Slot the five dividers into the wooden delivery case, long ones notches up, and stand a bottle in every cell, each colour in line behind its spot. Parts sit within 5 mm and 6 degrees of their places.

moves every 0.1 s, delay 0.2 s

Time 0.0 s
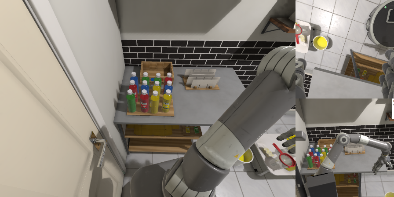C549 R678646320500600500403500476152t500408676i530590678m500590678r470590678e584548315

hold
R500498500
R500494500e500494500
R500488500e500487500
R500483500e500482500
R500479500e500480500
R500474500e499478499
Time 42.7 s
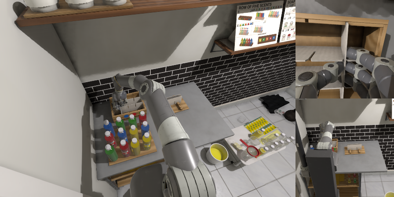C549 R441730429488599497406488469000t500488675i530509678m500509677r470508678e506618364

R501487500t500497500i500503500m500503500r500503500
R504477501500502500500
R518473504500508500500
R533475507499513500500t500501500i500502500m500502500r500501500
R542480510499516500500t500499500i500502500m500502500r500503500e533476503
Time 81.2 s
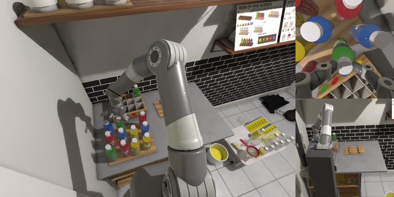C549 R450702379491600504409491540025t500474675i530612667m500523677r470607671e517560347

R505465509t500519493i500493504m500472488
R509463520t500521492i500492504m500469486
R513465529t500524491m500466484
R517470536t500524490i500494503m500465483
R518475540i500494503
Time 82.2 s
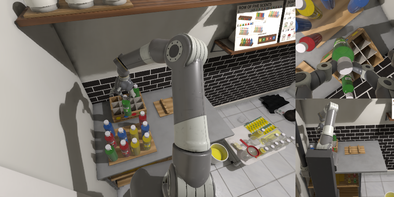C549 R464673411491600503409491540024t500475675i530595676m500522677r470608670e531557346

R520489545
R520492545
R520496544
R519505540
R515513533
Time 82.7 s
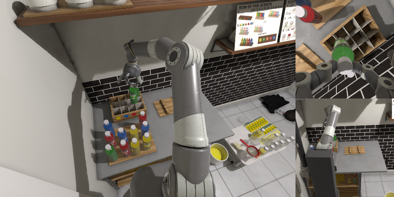C549 R474669434491600503409491540024t500475675i530595676m500522677r470608670e532566353

R509518520
R503517507
R500509500
hold
R500498499
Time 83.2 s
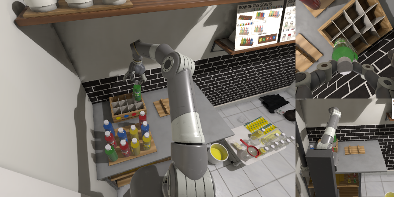C549 R479677446491600503409491540024t500475675i530595676m500522677r470608670e530580360

hold
hold
hold
hold
R500498499
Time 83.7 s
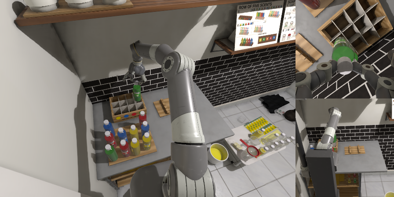C549 R479677446491600504409491540024t500475675i530595676m500522677r470608670e530580360

hold
hold
R501504499
R502511500
R501517500
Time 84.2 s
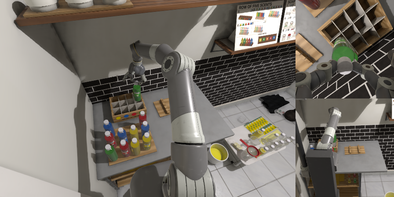C549 R479678446491600504409490540024t500475675i530595676m500522677r470608670e530580360

R500521500
R500528499
R500533499
R500532499e502518507
R500526500
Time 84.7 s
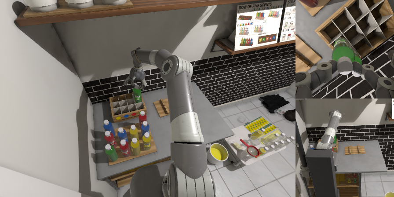C549 R479692446491600503409491540024t500475675i530595676m500522677r470608670e530587363

R500518500
R500510499
R500503500
R500499500
hold
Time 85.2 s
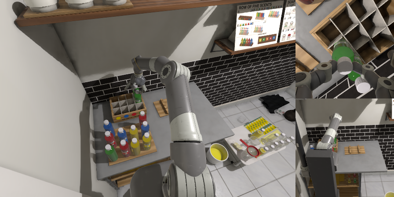C549 R479702446491600504409491540024t500475675i530595676m500522677r470608670e530593365

hold
R500499500t500512496m500481493
Rt500501500m500499500
R500498499t500498500m500501500
R500496499t500497500m500502500
R501487499t500496499m500503499
R501477497501499500500t500495500i500508496m500505500r500505497
R503475486504497498500i500517491m500505500r500508494
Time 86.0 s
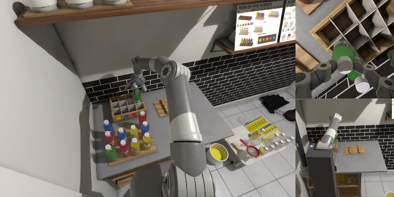C549 R479701446491600504409491540030t500472676i530595676m500525678r470608670e530591364

R505476475507496497500i500521488
R507479468509495496500i500519487
R507485464510493496500r500512490
R507491462510493496500t500499500e505457472
R508493459511493496500e498458469
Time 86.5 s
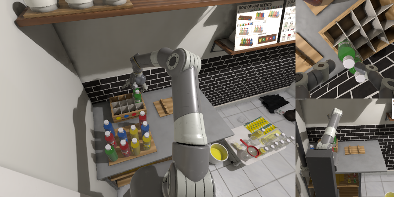C549 R481689437494599514406490534039t500468676i530616665m500530678r470613667e534572357

R509494455513492495500r500505496e487456464
R508496458512493496500r500505496e480462465
R505499468508495498500
R504500478506496498500r500502498
R505501483505497498500
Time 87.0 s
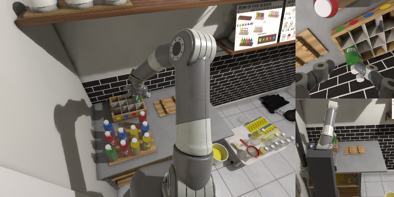C549 R486685414497593538402491516040t500468676i530616665m500530678r470623658e529546336

R504500482505497499500r500502498
R503500481505497499500
R504502482505498498500
R504504484504498499500
R504505485504497499500
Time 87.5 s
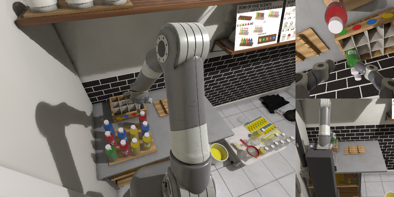C549 R488685404496589546401491509040t500468676i530616665m500530678r470623659e521540328

R504505485505497499500e515502505
R503505486505498500500e517503507
R503504486505498500500e515503507
R502507487504497499500e512506509
R501515490503498500500
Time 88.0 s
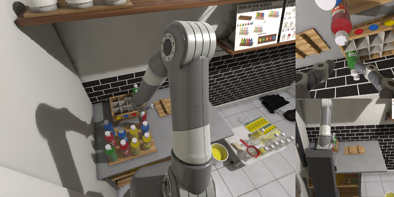C549 R491687396495584553400492504040t500468676i530616665m500530678r470623659e525540328

R501519494502499500500
R500512497501499500500
hold
hold
hold
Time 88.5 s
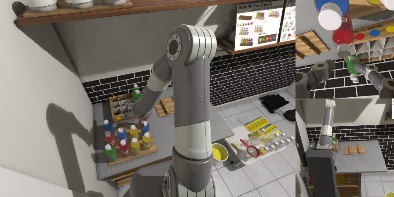C549 R491694391494582557400492500040t500468676i530616665m500530678r470623659e529545335

hold
hold
R501500501
hold
hold
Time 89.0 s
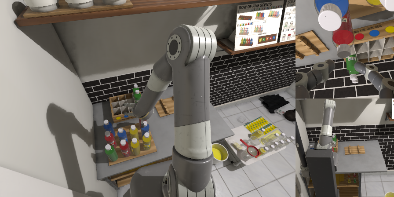C549 R491693391494582557400492500040t500468676i530616665m500530678r470623659e529545335

hold
R499509500
R499518500t500504500i500509492m500496500r500502498
R500522501t500505500
R500519500m500495500
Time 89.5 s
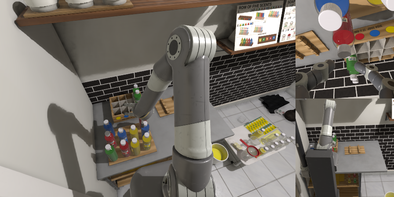C549 R491695391494582557400492501040t500468676i530616665m500530678r470623659e529547337

R500511498t500505500m500496500
R500503499t500504500m500496500
Rt500504500m500496500
Rt500503499i500504496m500494498
Rt500512496i500501499m500480493r500499500
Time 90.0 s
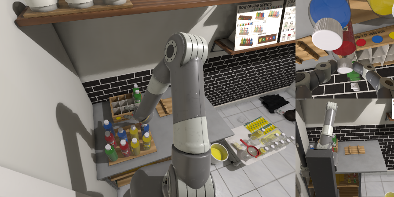C549 R491703391494582558400492501028t500474676i530620661m500525678r470622660e529554343

Rt500521491i500497502m500468485r500496503
Rt500524490i500494505m500465483r500493506
Rt500524490i500493505m500465483r500494505
Ri500495503r500495503
R500498500i500496503r500496503
R500491500i500494504r500497502
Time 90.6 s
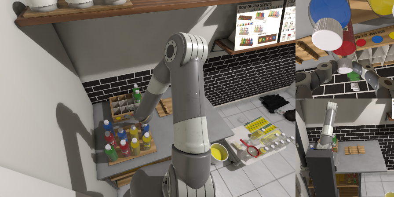C549 R491703391494582557400492501024t500475675i530612668m500523677r470613667e529554343

R499482500i500493504
R495471502i500497502
R489462505i500498501
R478460511i500497501r500499501
R469463517i500498501r500498501
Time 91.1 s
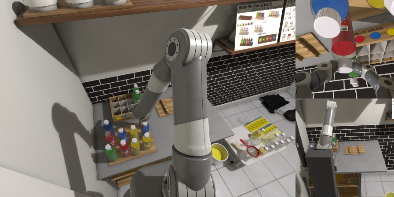C549 R490696392494582558400492500024t500475675i530604672m500523677r470608670e529548337

R463469524i500498501r500499501
R461474528i500496502
R463479533i500497502r500503498
R467482537
R472484542i500498501
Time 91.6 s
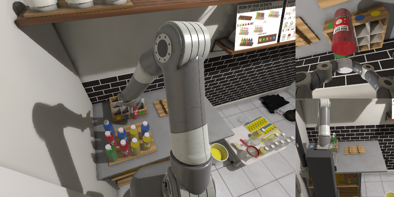C549 R471677404494582557400492500024t500475675i530601674m500523677r470605672e518540326

R477486545i500500499
R483488548
R489490550i500499500m500465484
R495493551i500496502
R500497552
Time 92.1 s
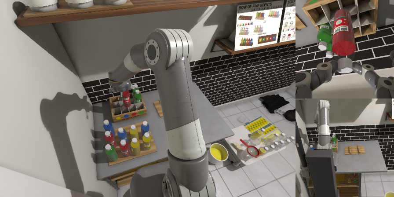C549 R458670426494582557400493501024t500475675i530599675m500522677r470605673e515548335

R505505549
R507513542
R507518525
R503518509
R501511500e499507505
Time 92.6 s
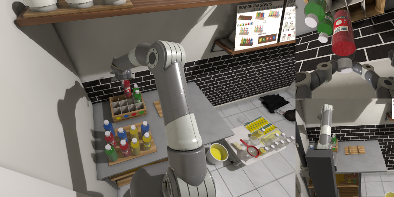C549 R458673454494582557400493501024t500475675i530595676m500522677r470605673e516566350

hold
R501499499
hold
hold
R500499499
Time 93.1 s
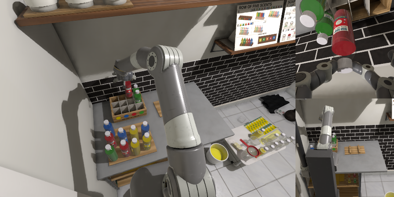C549 R458678455494582557400492501024t500475675i530595676m500522677r470605673e515568352

hold
R501499499
hold
hold
R500504499
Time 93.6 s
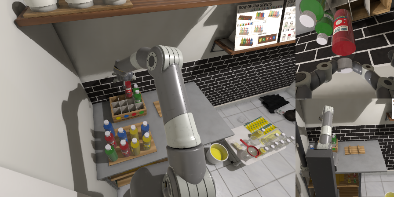C549 R458678455494582557400492501024t500475675i530595676m500522677r470605673e516567352

R500511500
R501517500
R501521500
R500527500
R500533499
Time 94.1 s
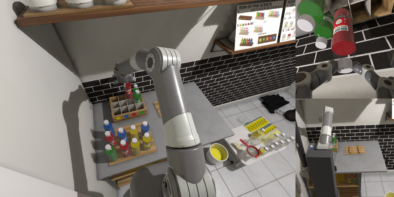C549 R458684455494582557400492501024t500475675i530595676m500522677r470605673e514571353

R500532499
R501527499
R500517499e496512505
R500510499e499508504
hold
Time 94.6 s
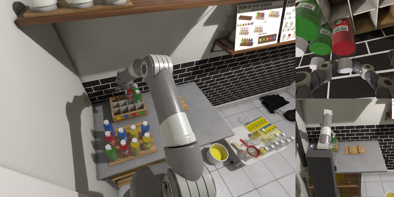C549 R458700455494582557400492501024t500475675i530595676m500522677r470605673e509579356

R501500499
hold
hold
R500500500t500518493m500473489
R500499500t500506498m500490497r500501499
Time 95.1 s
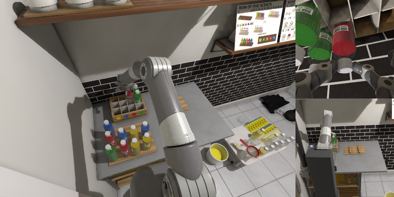C549 R458703455494582558400492500024t500475675i530595676m500522677r470605673e509581357

Rt500499500m500501500r500501500
R501496500t500498500m500502500
R500487499t500497500m500503500r500502499
R499478496500499500500t500496500m500503500
R495474483499495500500t500494500i500514492m500504500r500510493
R490475469497491500500i500520488m500504500r500510493
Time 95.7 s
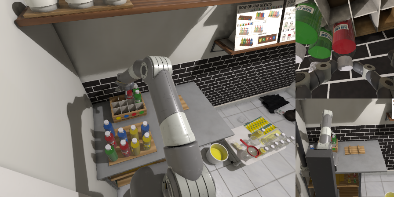C549 R458700455494582558400492500030t500473675i530595676m500526678r470604673e509580356

R486479460496489500500i500521487r500516488
R485486456496487499500i500516489r500510492
R484492453495486499500i500511491r500508493
R484494452495486499500i500508494r500505495e513482490
R483495452495486499500e512485491
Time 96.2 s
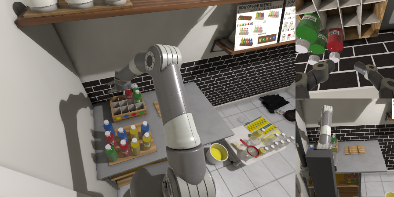C549 R452688439485584552402492484039t500467675i530617664m500530678r470619662e514564349

R483496452495486499500r500503497e510487492
R483497452495486499500e510489492
R483498452495486499500e509491494
R483498452495486498500e508493495
R483499452496486498500e507495496
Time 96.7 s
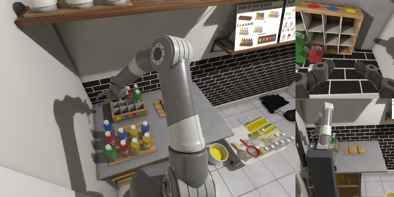C549 R443685409473588539410492456040t500467675i530624657m500530678r470624657e520554343

R483501451496486498500e505497498
R483503452495486498500e502499500
R484508455496487498500e497502502
R485514459496488498500e493506504
R490519472497492499500e490509506
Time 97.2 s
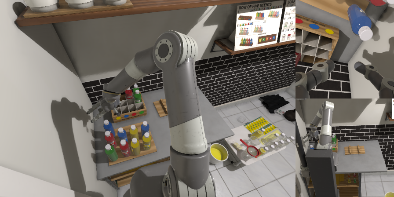C549 R435685385469591526423492437040t500467675i530624657m500530678r470624657e521552341

R495520487499496499500
R499512496
hold
R501500500
hold
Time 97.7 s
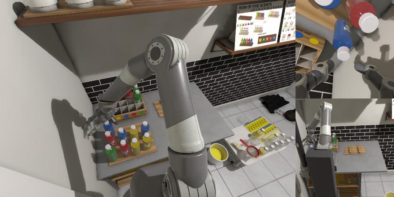C549 R430693372469593519431492428040t500467675i530624657m500530678r470624657e516555342

hold
hold
R500499500
hold
R499500501
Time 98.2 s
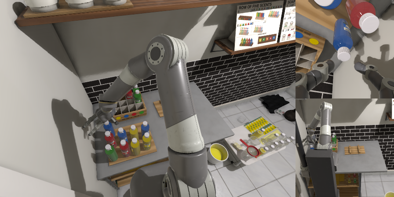C549 R431693372468593519431492428040t500467675i530624657m500530678r470624657e516555342

hold
R500500500
hold
R500504499
R500514500
R500520500t500504500m500496500
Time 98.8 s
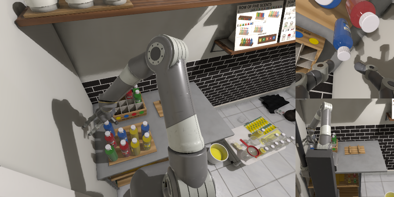C549 R430693373468593519431492428040t500467675i530624657m500530678r470624657e516555343

R500521500
R500515500m500496500
R501506500t500504500m500496500
Rt500504500m500496500
Rm500496500
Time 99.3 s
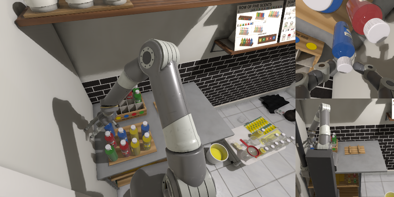C549 R430702372468593519431491428033t500470675i530624657m500527678r470624657e510559344

Rt500500501m500501500
Rt500508498i500498502m500486496r500498503
Rt500517494i500494505m500473489r500495504
Rt500524490i500493506m500464483r500493506
Ri500492506r500492506
Rt500524490i500492506m500465483r500492506
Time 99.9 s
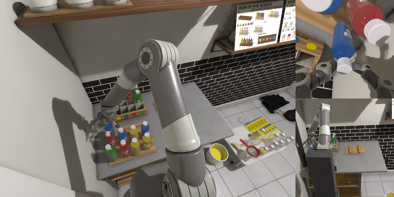C549 R430703372468593519431492428025t500474675i530621660m500522677r470622659e509559344

R500495500i500492506r500492506
R500487500i500492505r500492505
R501476503i500492505r500492505
R502464508500499501500i500492505r500492505
R504460517499498500500i500492505r500492505
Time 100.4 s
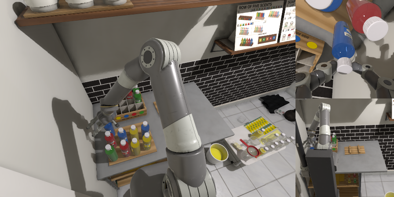C549 R430699373469593519431492428024t500475675i530609669m500522677r470610668e511558343

R506462529499496500500i500492504r500492504
R507468539500496500500i500495502r500491504
R508473546500496500500i500497501r500493504
R508478548500495501500i500496502e528523518
R509483550500495501500
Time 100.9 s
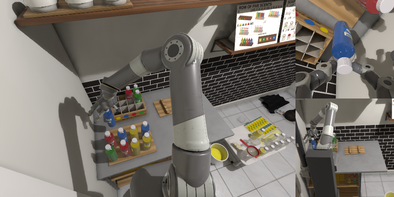C549 R433680387468593518435492424024t500475675i530599675m500522677r470598674e528556345

R510487551500495500500
R509489551500495500500
R509490551500495500500
R510491552501495500500
R509492551501495501500
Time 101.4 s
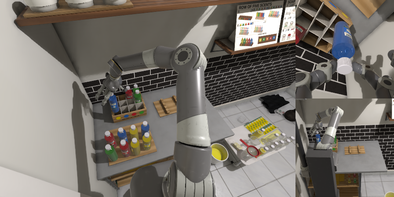C549 R437672415466593513443491418024t500475675i530595676m500522677r470595676e538569355

R509494551501495500500
R509498550501495500500
R508505546501495500500
R507511537501497500500
R504515520501499500500
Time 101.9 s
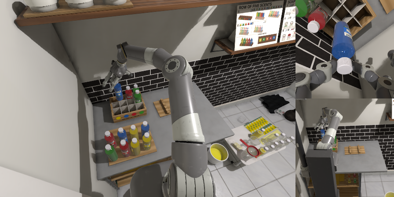C549 R442671443464593509452490413024t500475675i530595677m500522677r470595677e531586363

R501514506
R500507501
hold
R501498500501500500500
hold
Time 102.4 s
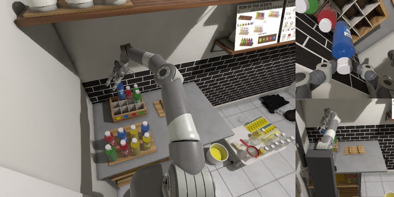C549 R443677451464593509454491412024t500475675i530595677m500522677r470595677e524597365

hold
hold
R499504500
R498511500
R499517500
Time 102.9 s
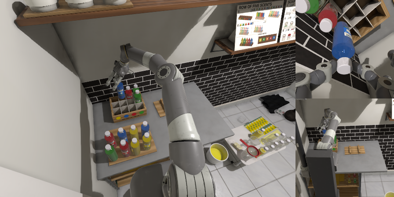C549 R443678451464593509454491412024t500475675i530595677m500522677r470595677e524597365

R500520500
R501527499e504517503
R501533499501500500500
R501533499
R500527500
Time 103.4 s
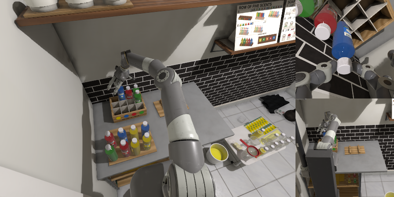C549 R443691451464593509454491412024t500475675i530595677m500522677r470595677e524604367

R500518500
R501510499
R502504499
hold
hold
